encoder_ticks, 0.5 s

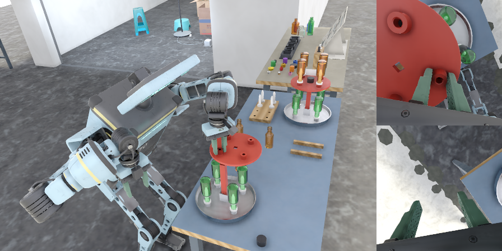R joints 146 69 -79 131 118 -108 82, 349 -298 224, 1 0 -100, 26 97 0, 60. L joints 145 6 -85 72 -70 103 34, 519 -12 259, -1 0 -100, -58 -82 1, 24. Torso joints 308. Base. Camera 1033 -815 995, -53 65 -54, 81 57 -11
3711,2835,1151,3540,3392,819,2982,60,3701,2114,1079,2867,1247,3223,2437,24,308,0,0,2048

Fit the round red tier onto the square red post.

3710,2835,1151,3540,3392,819,2982,60,3695,2019,1076,2828,1244,3198,2498,0,308,0,0,2048
